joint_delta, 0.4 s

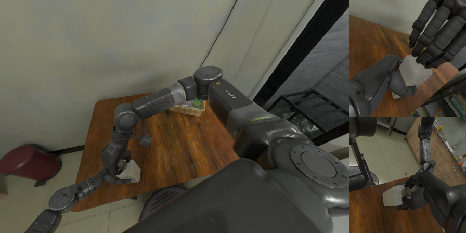R joints 84 19 -98 108 100 -51 -35, 290 75 169, 0 0 -100, -45 89 0, 28, tips 15 28 124, 23 71 126, 2 71 126, -12 65 122, -27 67 109. L joints 2 48 -37 108 111 -36 -9, 289 77 80, -39 -82 -42, -90 43 0, 60, tips 15 -8 124, 21 -83 126, 5 -83 126, -12 -82 121, -27 -81 109. Torso joints 321. Base. Head -28 50. Camera 69 -35 657, 55 -30 -78, -47 -88 1

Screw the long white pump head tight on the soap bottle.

R500500500500500500501517t500490500i498507500m501505500r500512500l500512500 L499501500501499502502485t501470495i499518498m499509498r500505499l500500500 B500500500
